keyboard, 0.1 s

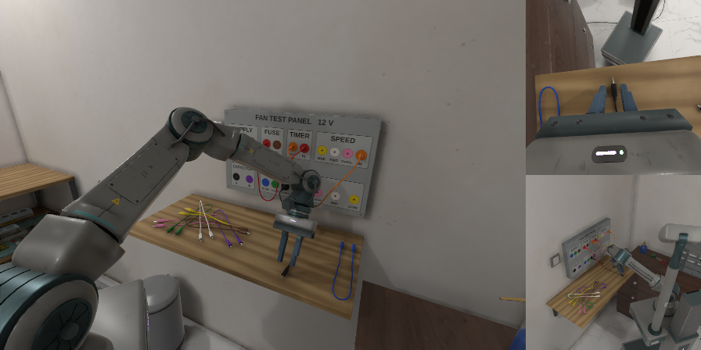R 76 444 555, -24 86 -46, -89 0 46, 26. Base. Camera 487, 1 34 94, 100 -2 0

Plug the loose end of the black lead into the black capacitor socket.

> f2
